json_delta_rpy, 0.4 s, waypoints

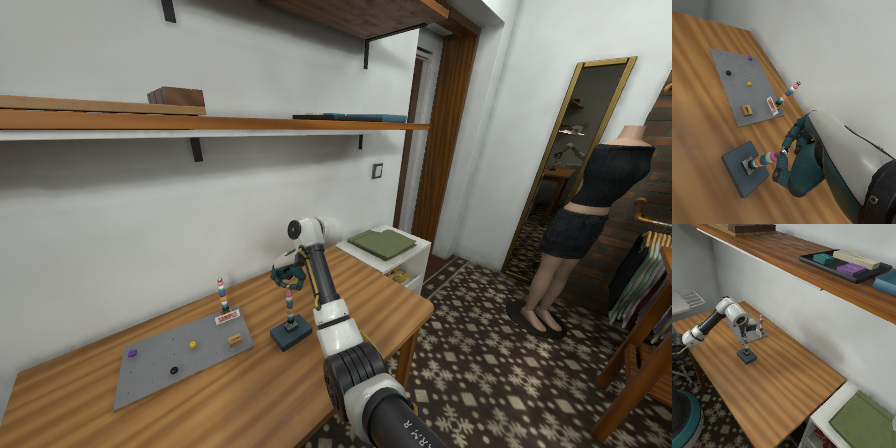R 649 -194 181, 0 0 -100, 72 69 0, 4, tips 18 32 106, 18 57 107, 7 45 65, -10 42 57, -22 41 53. Base. Camera 106 -47 628, 80 -44 -40, -47 -88 3

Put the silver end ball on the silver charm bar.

{"arm": {"position": {"x": -0.4, "y": 1.0, "z": -3.9}, "grip": 0.01, "thumb": {"thumb_x": -0.3, "thumb_y": 1.3, "thumb_z": -1.2}, "index": {"index_x": 0.2, "index_y": -4.2, "index_z": -2.0}, "middle": {"middle_x": 0.0, "middle_y": 0.0, "middle_z": -0.1}, "ring": {"ring_x": -0.3, "ring_y": -0.6, "ring_z": 0.2}, "little": {"little_x": 0.4, "little_y": 0.0, "little_z": 0.1}}, "base": {"forward": 0.0, "left": 0.2, "turn_left": 0.0}}
